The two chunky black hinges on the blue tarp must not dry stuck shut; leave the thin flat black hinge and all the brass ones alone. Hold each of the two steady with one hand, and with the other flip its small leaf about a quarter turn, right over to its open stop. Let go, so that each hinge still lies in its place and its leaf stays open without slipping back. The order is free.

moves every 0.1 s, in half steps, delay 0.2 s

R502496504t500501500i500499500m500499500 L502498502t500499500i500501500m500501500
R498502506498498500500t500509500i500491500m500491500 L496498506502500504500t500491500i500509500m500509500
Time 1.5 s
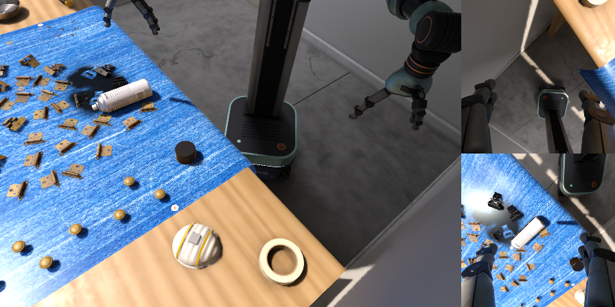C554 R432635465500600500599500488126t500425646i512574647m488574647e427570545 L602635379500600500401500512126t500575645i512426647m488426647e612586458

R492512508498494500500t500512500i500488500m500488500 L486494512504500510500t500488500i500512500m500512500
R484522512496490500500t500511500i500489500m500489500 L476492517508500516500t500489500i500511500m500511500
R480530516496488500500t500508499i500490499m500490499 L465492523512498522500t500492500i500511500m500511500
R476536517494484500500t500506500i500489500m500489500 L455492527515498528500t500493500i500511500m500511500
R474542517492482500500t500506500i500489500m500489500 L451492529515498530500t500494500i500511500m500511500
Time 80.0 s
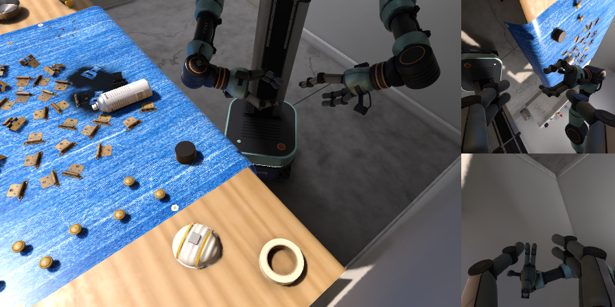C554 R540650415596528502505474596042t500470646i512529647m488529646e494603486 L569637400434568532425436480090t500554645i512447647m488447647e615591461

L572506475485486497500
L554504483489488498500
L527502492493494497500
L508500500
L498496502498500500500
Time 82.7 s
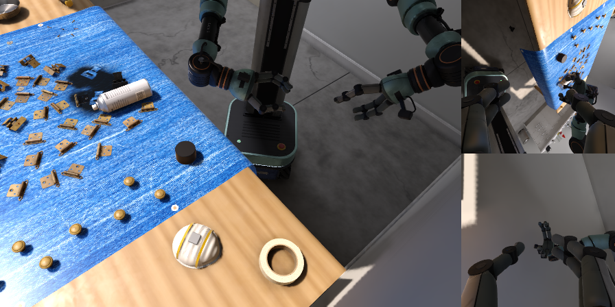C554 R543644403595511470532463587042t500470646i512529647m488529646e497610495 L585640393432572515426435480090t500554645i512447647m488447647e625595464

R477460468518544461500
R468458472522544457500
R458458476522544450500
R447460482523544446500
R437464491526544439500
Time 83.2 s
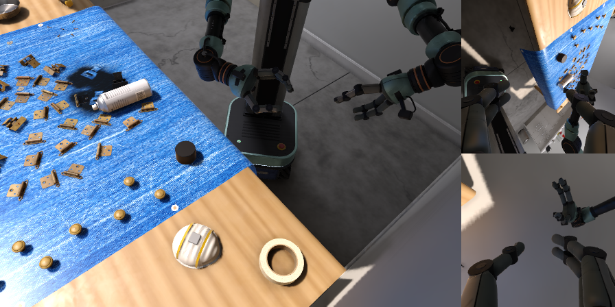C554 R538635393580493440544440566042t500470646i512529647m488529646e500615504 L585640393432572515427435480090t500554645i512447647m488447647e625595464

R428470499529542435500
R420478509530542428500
R416486520531540422500
R417498532530538418500
R415510542532536411500
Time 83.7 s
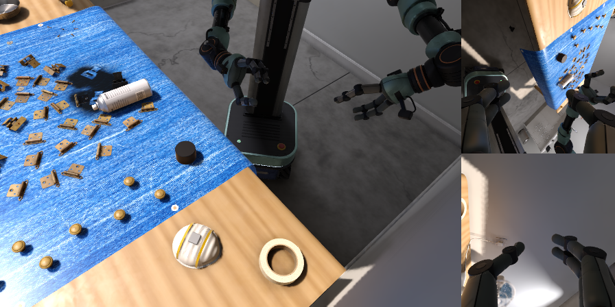C554 R518626391536477410514405529042t500470646i512529647m488529646e505621523 L585640393432572515427435480090t500554645i512447647m488447647e625595464

R421522553532534409500
R431532561530532408500
R445542569531530406500
R458548572532528411500
R469550568533526426500
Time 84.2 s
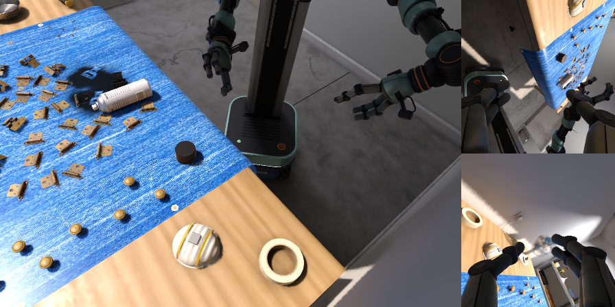C554 R496632403493495400442419508042t500470646i512529647m488529646e510622541 L585640393432572515427435480090t500554645i512447647m488447647e625595464

R483550565535520435500
R494554569536518437500
R507554570537516441500
R514552567539512451500
R519548563539508463500
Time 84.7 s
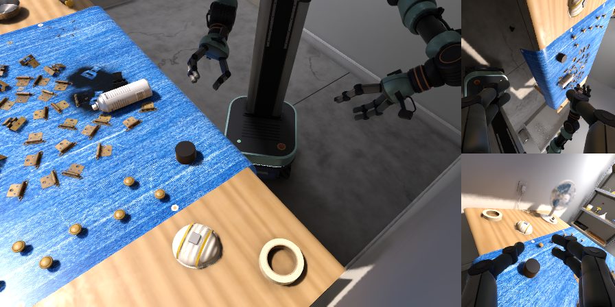C554 R491646419483531407407463505042t500470646i512529647m488529646e512621552 L585640393432572515427435480090t500554645i512447647m488447647e625594464

R521542563540504469500
R526536564539500471500
R529530568537498472500
R533526569537498474500
R535520570536496476500
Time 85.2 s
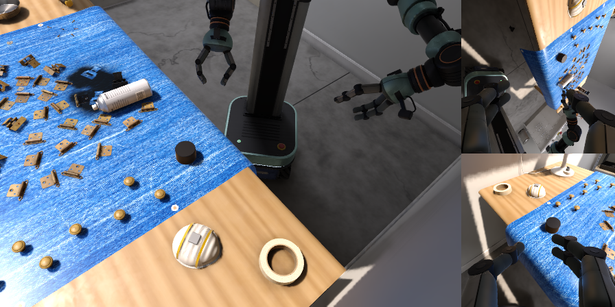C554 R497660438496569427400499505042t500470646i512529647m488529646e511619560 L585640393432572515427435480090t500554645i512447647m488447647e625594464

R535512570534496477500
R535506568532494479500
R535502570532494479500
R533498569531492481500
R530494565529492484500
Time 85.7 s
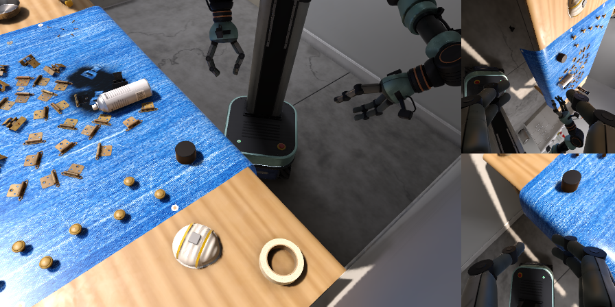C554 R507664457515587452402519504042t500470646i512529647m488529646e510618564 L585640393432572515427435480090t500554645i512447647m488447647e625594464

R527494560525492484500
R524492556524492487500
R521490553520494490500
R518488547518494490500
R515488542516494490500
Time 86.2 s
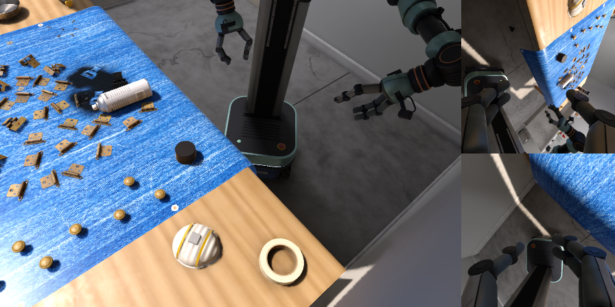C554 R515663473529592475405531504042t500470646i512529647m488529646e509617567 L585640393432572515426435480090t500554645i512447647m488447647e625594463

R511488534513494493500
R510492530511494496500
R507492525509496496500
R506494517507498496500
R502496512
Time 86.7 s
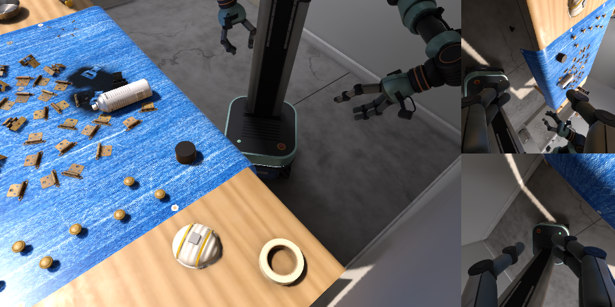C554 R518661483536593489407537503042t500470646i512529647m488529646e508617568 L585640393432572515426435480090t500554645i512447647m488447647e625594463

hold
hold
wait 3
R500500500
hold
R498500500
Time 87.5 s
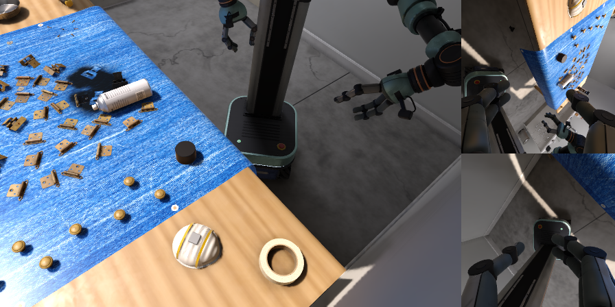C554 R519660485537592491407538504042t500470646i512529647m488529646e508617568 L585640393432572515426435480090t500554645i512447647m488447647e625594463

hold
hold
hold
R500500502 L500500502
R500506502e497510496 L500506502e500504498
R500514502e497518496 L500512502e500514498
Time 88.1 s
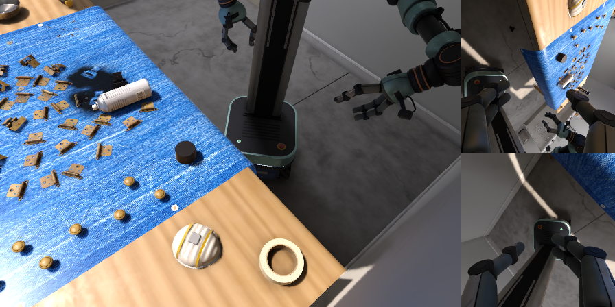C554 R519661485537592491407538504042t500470646i512529647m488529646e508617568 L585640393432572515426435480090t500554645i512447647m488447647e625594463

R500520502e497524496 L498520502e500522498
R500526502e499530496 L498526502e500526498
R500532502e499536496 L499532504e500532498
R500540502e497542496 L501538504e500538498
R500544502e498544498 L500542502e500540498
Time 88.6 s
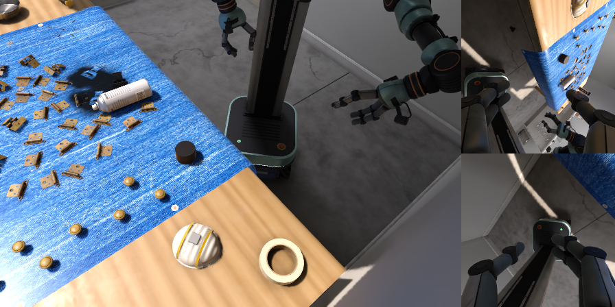C554 R519667485537592491407538504042t500470646i512529647m488529646e508623568 L585647393432572515426435480090t500554645i512447647m488447647e625601463

R500550502e498544498 L500548502e499540496
R500550502e498544498 L500550502e497540496
R500546502e498544498 L498546502e498540498
R498540502500500500500e498544498 L498540502e500540498
R499540504e498544498 L500538502e500540498
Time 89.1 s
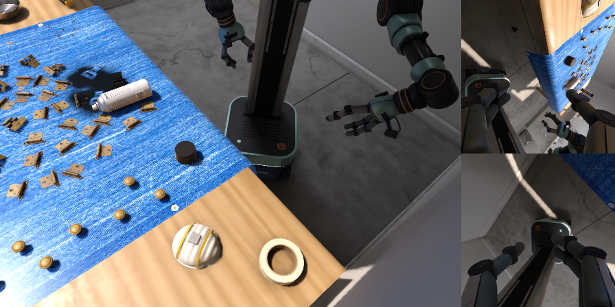C554 R519680484537592491408538504042t500470646i512529647m488529646e508635568 L585660393432572515427435480090t500554645i512447647m488447647e625612463

R500544502e500544498 L501542504e500542498
R500540502e499542496 L500538502e500540498
R500540502e499542496 L500540502e500540498
R500542502e500544498 L500542502e500540498
R500542502e499544496 L498540502e500542498
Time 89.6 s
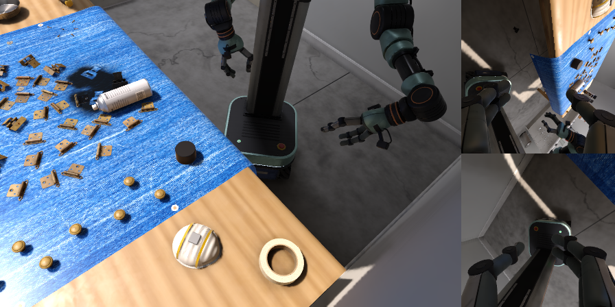C554 R519690485537592491408538504042t500470646i512529647m488529646e507644568 L585669393432572515427435480090t500554645i512447647m488447647e625621463

R500542502e499544496 L498540502e500540498
R500540502e497544496 L498540502e500540498
R498538502e497544496 L500538502e500540498
R498542502e497544496 L500540502e500540498
R500544500e499544496 L500542502e500542498
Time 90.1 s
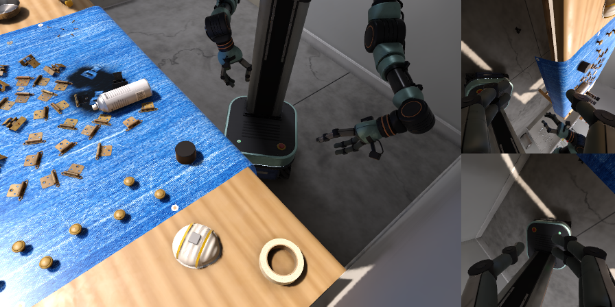C554 R519702485537592491408538504042t500470646i512529647m488529646e507657568 L585682393432572515427435480090t500554645i512447647m488447647e625635463

R500542502e499544496 L500540502e500542498
R500538502e500544498 L500538502e500542498
R500540502e500542498 L500540502e500540498
R500542502e500542498 L499542504e500540498
R500542502e499544496 L499542504e500542498
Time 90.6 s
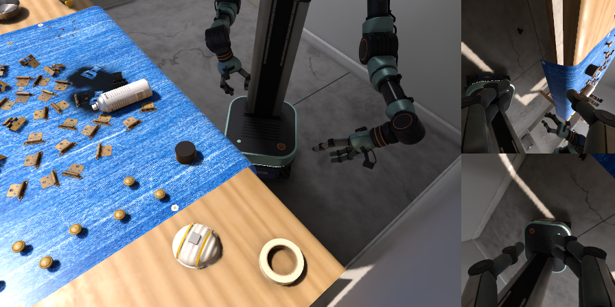C554 R519714485537592491408538504042t500470646i512529647m488529646e507669568 L585693393432572515427435480090t500554645i512447647m488447647e625646463

R500538502e499544496 L498536502e500540498
R500540500e499544496 L500540502e500540498
R500542500e497544496 L500540502e500540498
R500542502e498542498 L500542502e500540498
R498540502e498544498 L500538502e500540498
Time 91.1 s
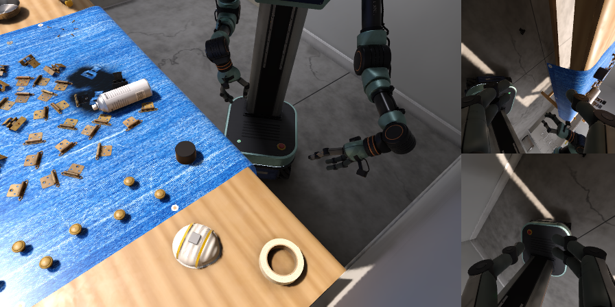C554 R519725485538592491408538504042t500470646i512529647m488529646e508680568 L585705393432572515426435480090t500554645i512447647m488447647e625657463

R498542502e500544498 L500540502e500540498
R500542502e500544498 L500540502e500540498
R500542502e500544498 L498542502e500542498
R500540502e500544498 L498540502e500542498
R500542500e499544496 L498540502e500540498
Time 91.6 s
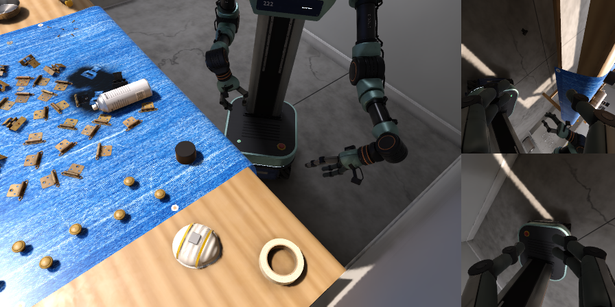C554 R519736485537592491408538504042t500470646i512529647m488529646e507691568 L585716393432572515426435480090t500554645i512447647m488447647e625668463

R500540500e499544496 L500540502e500540498
R500538502e500542498 L500538502e500540498
R500540502e500544498 L500540502e500540498
R500540502e500542498 L500540502e500540498
R500542502e498544498 L500540502e500540498
